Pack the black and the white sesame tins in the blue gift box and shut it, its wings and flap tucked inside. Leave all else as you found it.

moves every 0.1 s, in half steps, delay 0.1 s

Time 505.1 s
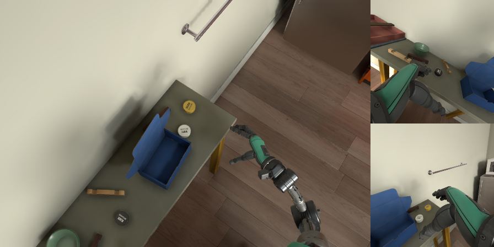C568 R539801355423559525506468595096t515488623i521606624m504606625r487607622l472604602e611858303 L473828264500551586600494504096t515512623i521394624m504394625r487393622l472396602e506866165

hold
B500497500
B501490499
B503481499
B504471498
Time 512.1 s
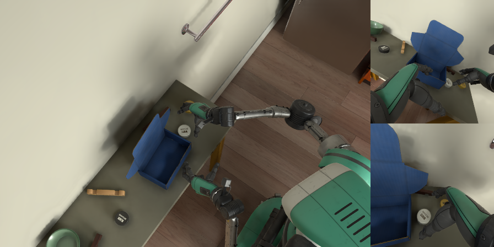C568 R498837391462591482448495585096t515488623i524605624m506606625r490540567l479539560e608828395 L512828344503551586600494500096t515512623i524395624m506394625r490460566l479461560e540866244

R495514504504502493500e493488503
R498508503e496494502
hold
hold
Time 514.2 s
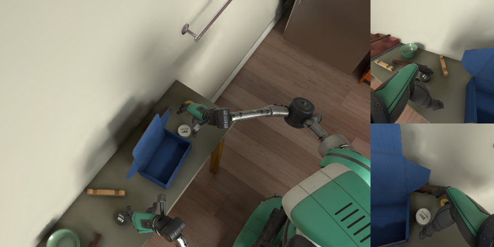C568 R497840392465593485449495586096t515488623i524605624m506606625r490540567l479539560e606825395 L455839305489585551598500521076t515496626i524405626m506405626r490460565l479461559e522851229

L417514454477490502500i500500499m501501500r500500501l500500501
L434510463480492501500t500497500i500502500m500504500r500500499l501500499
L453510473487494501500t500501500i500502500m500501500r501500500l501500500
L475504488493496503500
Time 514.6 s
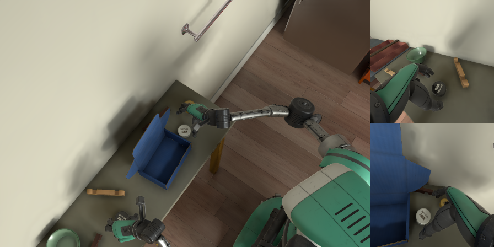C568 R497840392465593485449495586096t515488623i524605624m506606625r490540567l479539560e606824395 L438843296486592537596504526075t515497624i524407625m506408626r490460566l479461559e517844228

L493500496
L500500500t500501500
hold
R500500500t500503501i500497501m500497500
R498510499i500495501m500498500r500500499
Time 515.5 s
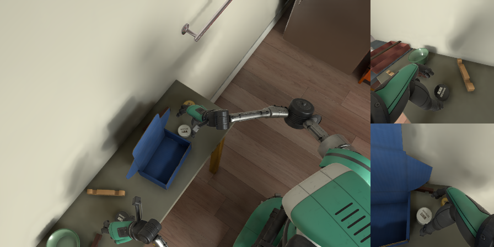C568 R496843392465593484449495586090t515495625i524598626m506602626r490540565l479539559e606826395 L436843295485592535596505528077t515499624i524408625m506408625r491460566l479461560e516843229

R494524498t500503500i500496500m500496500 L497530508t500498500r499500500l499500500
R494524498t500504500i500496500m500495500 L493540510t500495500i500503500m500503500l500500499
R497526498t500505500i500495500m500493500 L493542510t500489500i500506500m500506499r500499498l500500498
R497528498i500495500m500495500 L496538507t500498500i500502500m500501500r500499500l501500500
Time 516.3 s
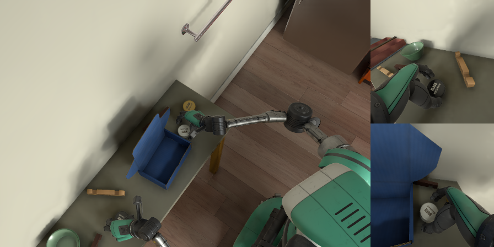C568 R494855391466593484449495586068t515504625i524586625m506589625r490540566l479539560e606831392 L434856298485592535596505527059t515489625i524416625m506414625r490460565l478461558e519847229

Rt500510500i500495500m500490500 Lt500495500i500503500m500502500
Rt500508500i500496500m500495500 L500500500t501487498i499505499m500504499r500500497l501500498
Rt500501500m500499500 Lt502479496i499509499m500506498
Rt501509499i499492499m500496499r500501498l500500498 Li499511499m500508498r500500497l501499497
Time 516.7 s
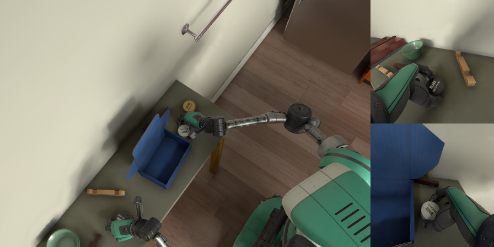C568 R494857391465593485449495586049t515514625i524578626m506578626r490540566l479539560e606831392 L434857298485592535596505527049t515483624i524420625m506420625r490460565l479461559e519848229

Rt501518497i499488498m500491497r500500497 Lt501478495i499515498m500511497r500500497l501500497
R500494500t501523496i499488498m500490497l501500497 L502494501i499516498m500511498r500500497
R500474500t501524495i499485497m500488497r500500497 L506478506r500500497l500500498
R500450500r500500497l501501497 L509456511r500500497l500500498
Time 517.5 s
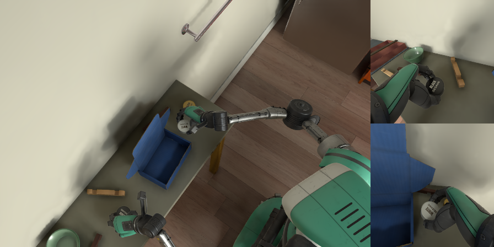C568 R495837390461591483449494586046t515514624i525576625m506576625r491540559l479540554e605825395 L442842301485591538597506525047t515483624i524421625m506422625r490459558l478460553e517846230

R487436458493506517500e481490492 L558450500497510498500r500499498l500499498
R460478430494508513500l500501498e453500473 L543464500493508496500
R442510418497508505500t503524495r499501499 L520482499
R438526417500508500500 L504496498497502498500r499498499l500499500
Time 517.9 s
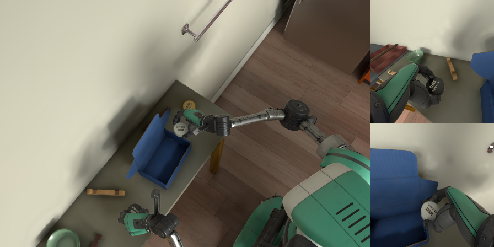C568 R488830377452586482455493589046t515514624i525576625m506576625r490541557l479541552e597824390 L452834301488592536598505519047t515483624i524421625m506422625r490458556l478459551e516844230

R437524414502508497500
R440518414503510492500r500501499l500501499
R441506412505510489500e420468422 L502498501
R444496414506508484500e424452415
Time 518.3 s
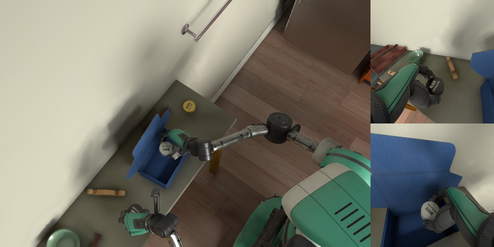C568 R474835359456589487461494592046t516514624i525576625m506576625r490542556l478542551e580821375 L452834301488593536598505519047t515483624i524421625m506422625r489457556l478458551e515843230

R456492429504508486500e439448423 L500500500
R470492448505506489500e458450441
R483494474e479470467
Re494490491
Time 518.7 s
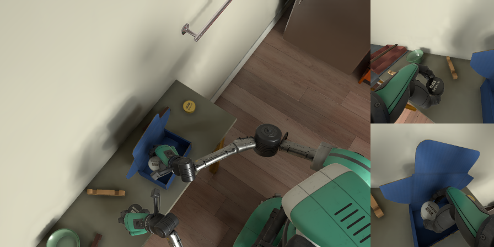C568 R467834347463593491464494593046t516514624i525576625m506576625r490542556l478542551e571813363 L452834301489593536598505519047t515483624i524421625m506422625r489457556l478458551e515843230

R502498501
hold
hold
hold
hold
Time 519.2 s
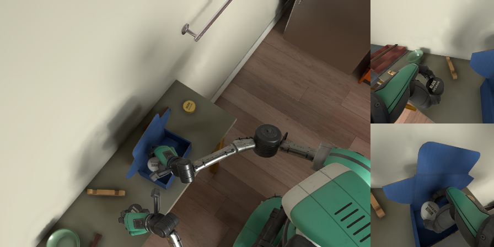C568 R467833347463593491464494593046t516514624i525576625m506576625r490542556l478542551e570811362 L452834301489593536598505519047t515483624i524421625m506422625r489457556l478458551e515843230

L500498500
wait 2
L503498499
hold
R500510500
R500530500e504502505
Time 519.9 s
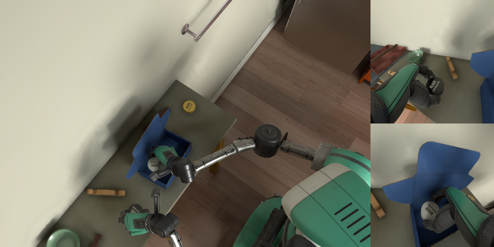C568 R467833347463593491464494593046t516514624i525576625m506576625r490542556l478542551e570812362 L452834301489593536598505519047t515483624i524421625m506422625r489457556l478458551e515843230

R502550501e504500512
R502560501e506498513
R502566501e503498509
R502564501498500499500e503496507
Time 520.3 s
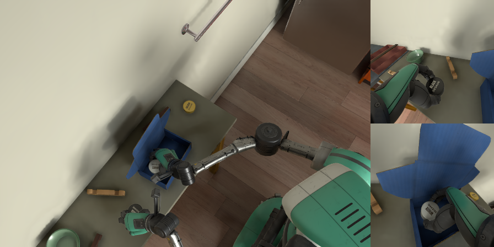C568 R467843348463593491464494593046t516514624i525576625m506576625r490542556l478542551e571812364 L452834301489593536598505519047t515483624i524421625m506422625r489457556l478458551e515843230

R502556501t501512499i499493499m500495499e501500503
R502536501t499500500i500499500m500499500e499502502
R500518500t500499500i500501500m500501500e500506500
R500508500t500499500i500502500m500502500
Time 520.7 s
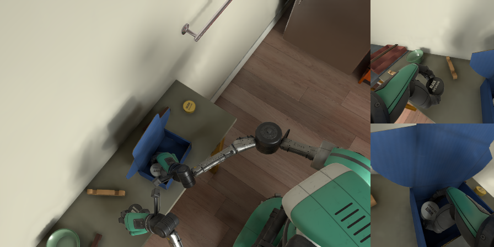C568 R467856348463593491464495593049t515512624i525576625m506576625r490542556l478542551e571812364 L452834301489593536598505519047t515483624i524421625m506422625r489457556l478458551e515843230

R501504498t500499500i500503500m500503500
Rt500498500i500503500m500503500
Rt500495500i500507500m500508500r500500503l500499503
Rt500496500i499506500m500509500r500499504
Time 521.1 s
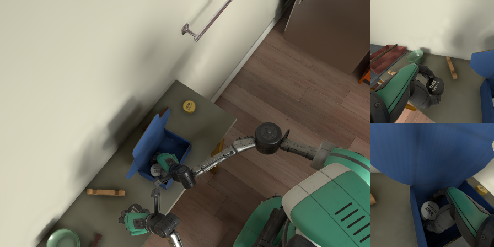C568 R467856348463593491464495593053t515511624i525579625m506579625r490542556l478542551e571813364 L452834301488593536598505519047t515483624i524421625m506422625r489457556l478458551e515843230

Rm500509500r500498508l501498506
Rm500503500l500499504
R503488499t499498500m500499500l500500503
R504466498m500497500r500500502l500500502
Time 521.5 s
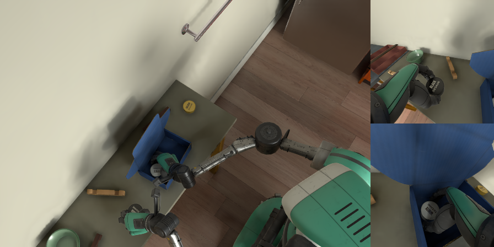C568 R467856348463593491464495593063t516508624i524585625m506588625r490540563l478540556e571813364 L452834301489593536598505519047t515483624i524421625m506422625r489457556l478458551e515843230

R508442498t499502500i500499500m500499500r500500502l501499503 L505496511502500501500
R514424500t500507500i500497500m500499500r500500501l501499501 L513492528506500502500
R520420516498498503500t500502500i500498500m500498500r500500501l501499502e514464533 L523490552509500504500
R530430542496496507500t500504500i500498500m500497500 L531488572511500505500
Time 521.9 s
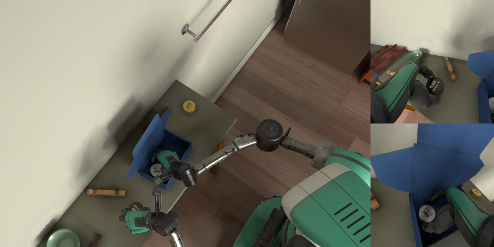C568 R468845347463593491464495593061t515509624i524584625m506586625r490540566l479539559e572809367 L453833304488592538598505519047t515483624i524421625m506422625r489457556l478458551e515844232

R538446566494494508500t500510499i500495499m500493499r500501498l500500499 L537486585514500504500
R542464581493492510500t500502500i500498500m500496500r500501500l500501500 L538486591514500504500
R546474586489492512500t500503500i500496500m500495500 L538490591511500502500
R546478586489492512500t500504500i500497500r500500501e581508573 L537494588508500503500
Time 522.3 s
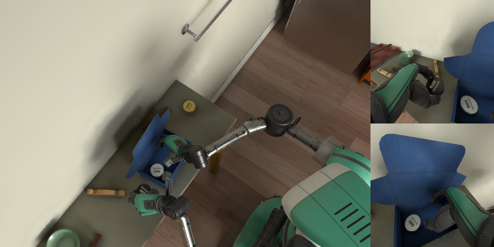C568 R476833360458590486460496592048t515517624i524579625m506580625r490541565l479539559e582806381 L460830322485587546598507520047t515483624i524421625m506422625r489457556l478458551e516845243

R549476586491492513500t500501500i500498500m500499500e584504566 L537498588
R550474584490490515500t500501500i500499500m500499500l500499500e588508559 L538500591500500500500
R555472580487488515500t500506499i500496500m500496499r500500499l500500499e594510551 L537506592494500498500
R557468577485488519500t500501500i500498500m500498500r500499500l500499500e598508544 L537510592491500496500e499462569
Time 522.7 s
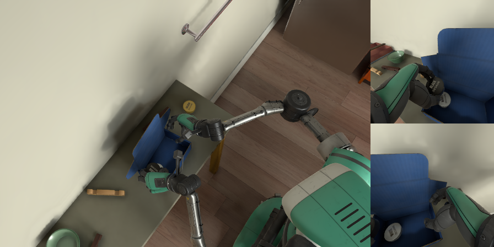C568 R486828378450583476455498589045t515518624i524577625m506578625r490541566l479540560e600808396 L468830341484586549598507520047t515483624i524421625m506422625r489457556l478458551e517844258

R550464577486488522500t500504500i500495500m500496500 L538510591489500495500e489444560
R536464579486486522500t500503501i500496500m500496501r500500501 L536514587486500496500t504477495m500509498e487434556
R503466579488488518500i500496500 L529510575488500497500e496440553
R464476572489490512500t500504500i500496500m500496500 L521510558491500496500e507460548
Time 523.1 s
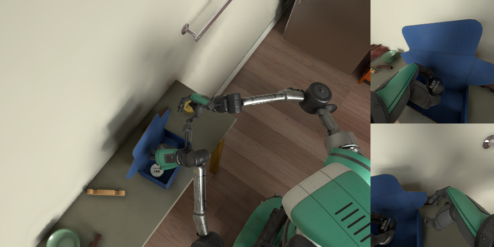C568 R496819397440570461445500584035t515522624i524572625m506573625r490540566l479539560e620809404 L477833363486591539598506519047t516483624i524421625m506422625r489457556l478458551e516830275

R446484555493494510500t500502500i500499500m500499500 L514506536
R450490539496498507500t500509498i500496500m500495499r500500498l500501499 L506502513
R466492523498498503500t500501500i499500500m500499500r499500500l500501500 L502498501t501477495
Rt500509498i499496499m500495499r500500499l500501499
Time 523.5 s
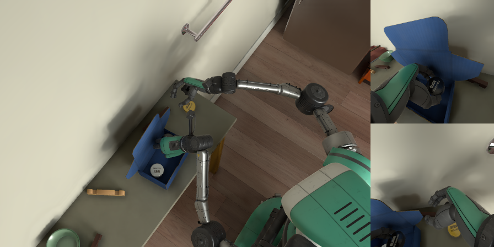C568 R487816408438565455442500581029t515526624i524569625m506570625r490540566l479539559e613809402 L480834370488592536598506519047t517483624i524421625m506422625r489457556l478458551e517827279

Rt500497500i500499500m500499500r500500501l501500501
Rt500497500i501500500
Rt500495501m500501501
R500500500 L500510500498500499500
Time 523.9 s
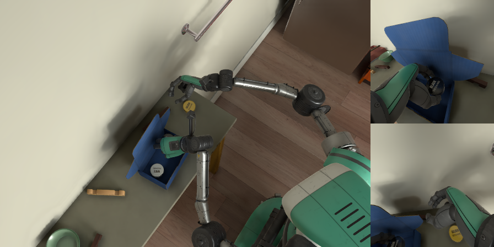C568 R486815409438564455441500581024t515528623i523567625m506567625r490540566l479539560e611809401 L480834370488592536598506519047t516483624i524421625m506422625r489457556l478458551e517827279

L501530498
L503550499
L501562498
L503566499
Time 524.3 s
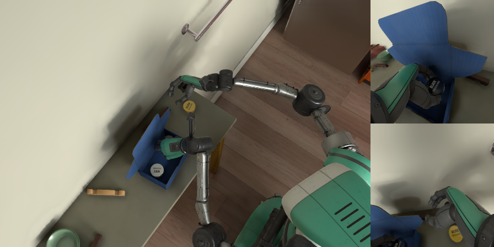C568 R485815409438564455441500581027t515526624i524568625m506568626r490540566l479539560e611809401 L480840370488593536598505519047t516483624i524421625m506422625r489457556l478458551e518830278

L503564499
L501552498t500488498i500507499m500504499
L501536498t501500500i500501500m500501500e501512488
L501520498t500501500i500499500m500499500e498504492
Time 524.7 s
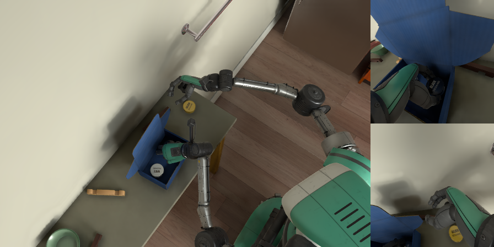C568 R485815409438564455441500581027t515526624i524568625m506568626r490540566l479539560e611809401 L480854370488593536598505519047t516483624i524421625m506422625r489457556l478458551e520837275

L500510500t500501500i500498500m500498500
Lt500501500i500497500m500497500
Lt500502500i500497500m500497500
Lt500507500i500495500m500494500r500502504l501502502
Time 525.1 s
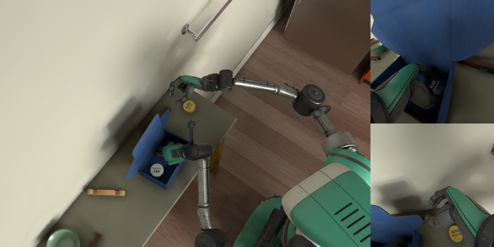C568 R486815409438564455441500581027t515526624i524568625m506568626r490540566l479539560e611809401 L481857370488593536598505519053t516486624i524418625m506420625r489457556l478458551e520837274

Lt499506500i500497500m500493500r500501504l500501503
Lt499504500m500493500r500502507l501502505
Lm500495501r500500504l500501503
Lm500499501r500500504l501502504
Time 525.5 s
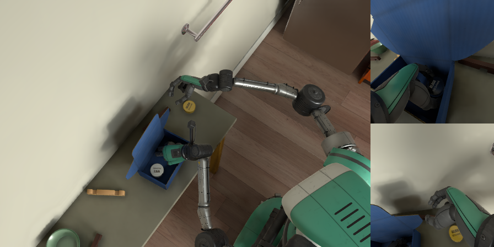C568 R485815409438564455441500581027t515526624i524568625m506568626r490540566l479539560e611809401 L481857370488593536598505519063t516492624i524415625m506412625r490459562l478460556e520837275

L503486499t499500500m500502500r500500502
L505464496t500499500m500501500r500501504l501501503
L508436496500502500500t500498500i500501500
L510414492499502502500t500494500i500503500m500502500r500501501l500499501
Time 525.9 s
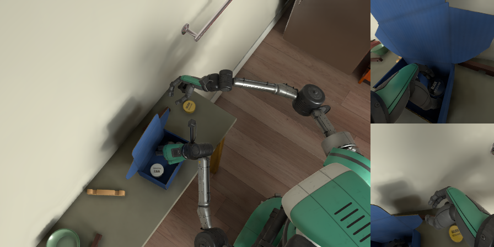C568 R485815409438564455441500581027t515526624i524568625m506568626r490540566l479539560e611809401 L481849369488593536598505519062t515491624i524415625m506413625r490460566l479462559e519835275

L509404489497506505500t500497500m500503500r500500501
L502400487496514509500t500499500i500501500m500501500e478458497
L497406483494518513500t500494500i500504500m500504500r500500499e468448486
L493414481493520514500t500498500i500503500m500503500r501500500e467444478
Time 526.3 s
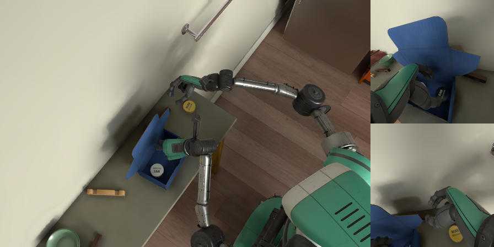C568 R486815409438564455441500581027t515526624i524568625m506568626r490540566l479539560e611809401 L482831367486593535599511512057t515488624i524417625m506415625r490460566l478460559e516829276

L492416480492524516500t500496500i500505500m500508500e471450476
L492412480491526518500t500497500i500505500m500505500e476456479
L490410479491528518500t500496500i500505500m500510500r499500500e480458479
L490406479489528519500t500496500i500505500m500505500r499500500e483456479
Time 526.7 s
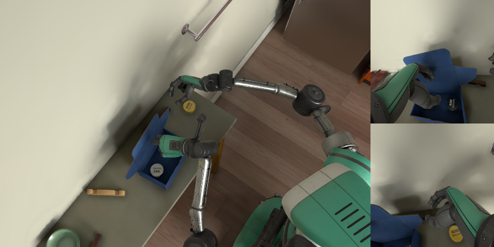C568 R485815409438564455441500581027t515526624i524568625m506568626r490540566l479539560e611809401 L480813362480593531597523493046t515483624i524423625m506422625r491460566l478460559e510818271

L487406479491528521500t500496500i500505500m500505500e485456480
L482412483489528519500t500496500i500505500m500505500e486458481
L464428500491528518500t500496500i500505500m500505500
L443448517492526519500t500496500i500504500
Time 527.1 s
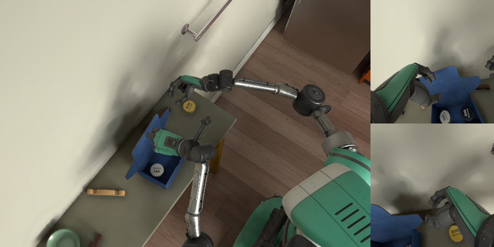C568 R486815409438564455441500581027t515526624i524568625m506568626r490540566l479539560e611809401 L476793359473592528589536470035t515479624i524429625m506429625r490460566l478460559e506808267

L439470526494520516500t500499500i500501500m500501500
L446488526495514511500t500493499i499504499m500504499r500500499
L465498520498508506500t500498500i500501500m500501500r501500500
Lt500495499i500503499m500503499r500500499
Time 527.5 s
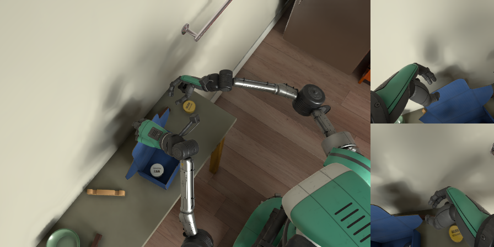C568 R485815409438564455441500581027t515526624i524568625m506568626r490540566l479539560e611809401 L464787364468591527580541456026t515474624i523433625m506433625r490460566l478460559e506802268

L499500502t500501500i500499500m500498500r500500501
L500500500
L500500500500500500500
L500508500
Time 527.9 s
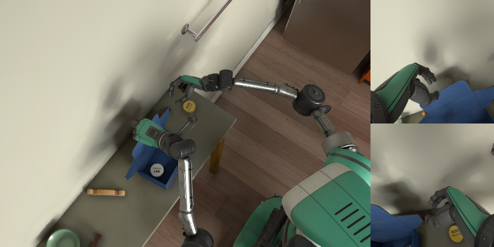C568 R485815409438564455441500581027t515526624i524568625m506568626r490540566l479539560e611809401 L463787364468590528579542456026t515474624i523433625m506432625r490460566l478460559e506802269

L500520500i500499500
L497528501t500496500i500503500m500504500
L497530501
L498530499m500504500
